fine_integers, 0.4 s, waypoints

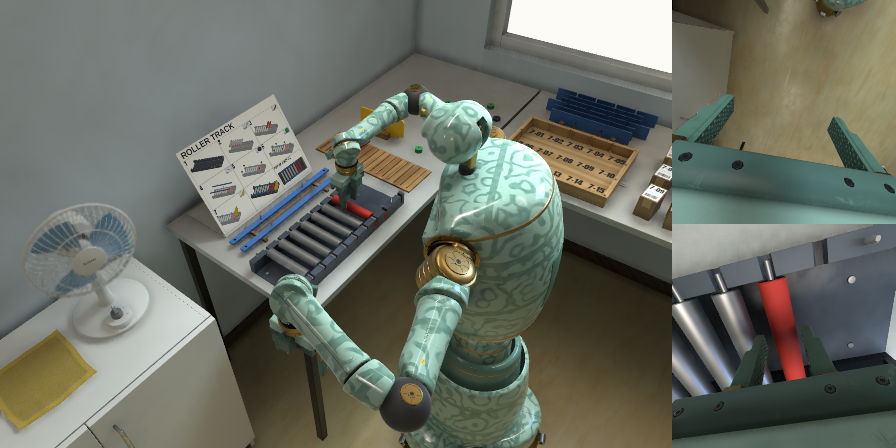R 481 -192 866, -1 0 -100, -31 -95 0, 40. L 362 443 967, 1 -1 -100, -97 25 -1, 110. Base. Camera 5 1026 1998, 29 -67 -69, -93 -35 -5
48147,-19249,86648,-31012,4969,93,4008,36236,44311,96733,-19203,24825,-171,11000,0,0,0

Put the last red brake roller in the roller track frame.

50203,-25774,92651,-31409,54,71,4008,36213,44302,96752,-19119,24815,-157,11000,19,7,-1
